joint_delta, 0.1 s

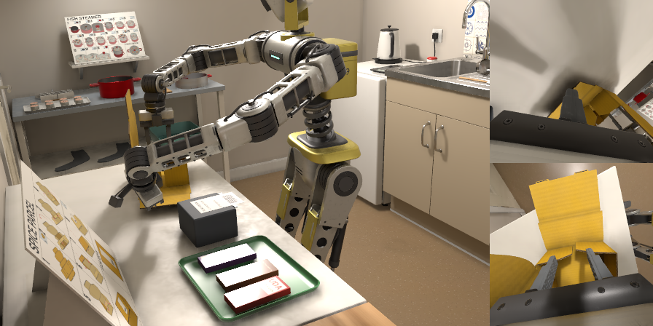R joints 79 43 -89 95 -99 83 -33, 471 -191 929, 2 0 -100, -100 7 -2, 55. L joints 71 34 -83 46 -59 76 -159, 554 203 894, -7 -63 -77, 35 -74 57, 0. Torso joints 457. Base. Camera 612 1445 1434, -24 -91 -34, -96 28 -6

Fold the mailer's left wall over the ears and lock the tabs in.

R490494493482499495491501 L482472507434509508464500 B500500500
